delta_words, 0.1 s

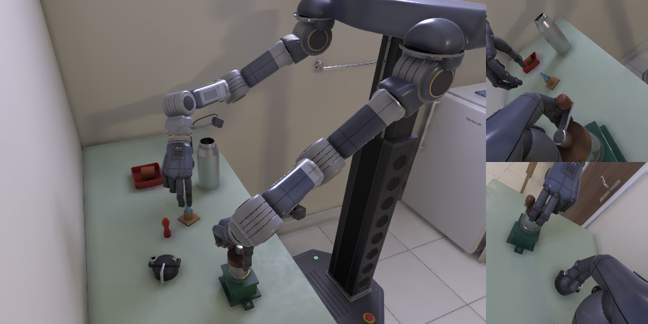R -144 571 729, 0 100 0, 5 0 -100, 54, tips 15 12 124, 24 81 125, 6 82 126, -10 40 66, -21 39 60. L -1 606 554, 0 100 1, 39 1 -92, 54, tips 15 -11 124, 24 -80 125, 6 -81 125, -10 -42 56, -22 -41 51. Base. Camera 1575, 1 54 84, 100 -1 0

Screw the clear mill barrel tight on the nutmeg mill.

R right 0 close 1t500501500i500500500m500500500r500500499l500500500 L down 1 away 1 ccw 23 open 15t500507500i500491500m500492500r500501503l500501503 B500500500
